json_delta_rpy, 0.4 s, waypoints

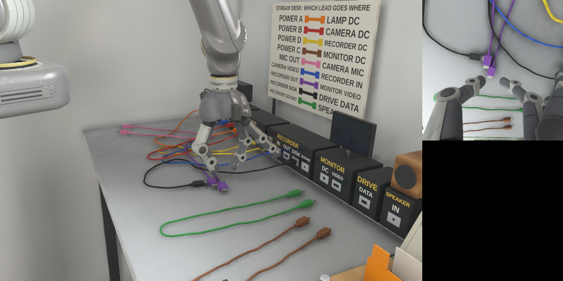R 429 -250 929, 2 0 -100, 96 -27 2, 29, tips 0 -27 176, 30 124 157, 0 25 178, -30 125 157. Base. Camera -112 -824 1267, 62 71 -34, 75 -66 0

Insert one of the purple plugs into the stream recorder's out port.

{"arm": {"position": {"x": -1.9, "y": -3.5, "z": -46.3}, "rotation": {"roll": 0.1, "pitch": 0.1, "yaw": -4.9}, "thumb": {"thumb_x": 0.0, "thumb_y": -0.6, "thumb_z": -0.1}, "index": {"index_x": 0.0, "index_y": -0.4, "index_z": 0.4}, "middle": {"middle_x": 0.0, "middle_y": 0.5, "middle_z": 0.0}, "ring": {"ring_x": 0.0, "ring_y": -0.8, "ring_z": 0.0}}}
